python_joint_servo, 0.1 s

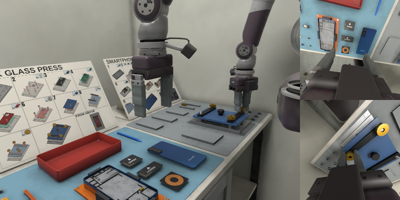R joints -7 0 59 106 0 14 -142, 317 -159 64, 1 0 -100, 53 85 1, 25. L joints 21 24 -3 127 0 32 -20, 369 308 175, 1 0 -100, 2 -100 0, 88. Torso joints 800. Base. Camera 38 686 322, 65 -72 -25, -75 -66 -4
right.servo_j([-0.114, 0.001, 1.027, 1.858, 0.004, 0.246, -2.472])
right.gripper.move(0.025)
left.servo_j([0.369, 0.421, -0.050, 2.211, 0.007, 0.550, -0.356])
left.gripper.move(0.088)
torso.move(0.800)
base.move(0.000, 0.000, 0.000)

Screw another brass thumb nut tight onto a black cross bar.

right.servo_j([-0.111, 0.011, 1.017, 1.865, 0.021, 0.238, -2.002])
right.gripper.move(0.016)
